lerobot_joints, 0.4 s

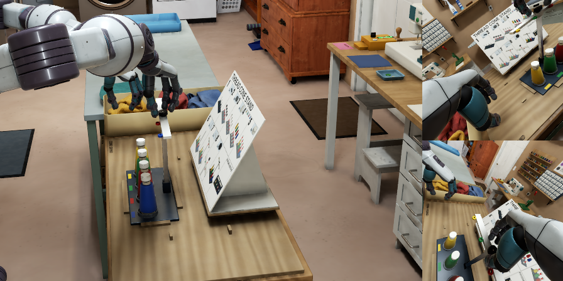R joints 144 40 -113 115 86 -44 35, 675 -5 293, 0 0 -100, 71 71 0, 36, tips 21 30 153, 34 86 154, 9 86 155. L joints 118 85 -97 134 61 -57 45, 571 329 186, 0 -1 -100, -98 21 -1, 36, tips 22 -30 154, 34 -86 155, 9 -86 155. Torso joints 441. Base. Camera 563 -1747 971, 13 90 -41, 99 -15 -2
{"right_j1.pos": 143.9, "right_j2.pos": 40.0, "right_j3.pos": -113.4, "right_j4.pos": 115.5, "right_j5.pos": 85.7, "right_j6.pos": -44.3, "right_j7.pos": 35.1, "right_grip.pos": 30, "right_thumb_x.pos": 21.2, "right_thumb_y.pos": 29.6, "right_thumb_z.pos": 153.0, "right_index_x.pos": 34.1, "right_index_y.pos": 86.0, "right_index_z.pos": 154.2, "right_middle_x.pos": 9.2, "right_middle_y.pos": 86.0, "right_middle_z.pos": 154.5, "left_j1.pos": 118.5, "left_j2.pos": 85.3, "left_j3.pos": -96.9, "left_j4.pos": 134.3, "left_j5.pos": 60.9, "left_j6.pos": -57.2, "left_j7.pos": 45.5, "left_grip.pos": 30, "left_thumb_x.pos": 21.6, "left_thumb_y.pos": -29.8, "left_thumb_z.pos": 153.5, "left_index_x.pos": 33.6, "left_index_y.pos": -86.1, "left_index_z.pos": 154.8, "left_middle_x.pos": 9.3, "left_middle_y.pos": -86.4, "left_middle_z.pos": 154.7, "t1.pos": 440.8, "forward.pos": 0.0, "left.pos": 0.0, "turn_left.pos": 0.0}

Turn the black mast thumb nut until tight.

{"right_j1.pos": 143.7, "right_j2.pos": 40.8, "right_j3.pos": -113.4, "right_j4.pos": 115.6, "right_j5.pos": 85.7, "right_j6.pos": -44.3, "right_j7.pos": 34.4, "right_grip.pos": 30, "right_thumb_x.pos": 21.3, "right_thumb_y.pos": 29.1, "right_thumb_z.pos": 153.0, "right_index_x.pos": 34.1, "right_index_y.pos": 86.1, "right_index_z.pos": 154.2, "right_middle_x.pos": 9.2, "right_middle_y.pos": 86.0, "right_middle_z.pos": 154.5, "left_j1.pos": 118.5, "left_j2.pos": 85.3, "left_j3.pos": -96.9, "left_j4.pos": 134.3, "left_j5.pos": 60.9, "left_j6.pos": -57.1, "left_j7.pos": 45.4, "left_grip.pos": 31, "left_thumb_x.pos": 21.5, "left_thumb_y.pos": -30.0, "left_thumb_z.pos": 153.5, "left_index_x.pos": 33.4, "left_index_y.pos": -86.7, "left_index_z.pos": 154.8, "left_middle_x.pos": 9.2, "left_middle_y.pos": -86.5, "left_middle_z.pos": 154.7, "t1.pos": 440.8, "forward.pos": 0.0, "left.pos": 0.0, "turn_left.pos": 0.0}
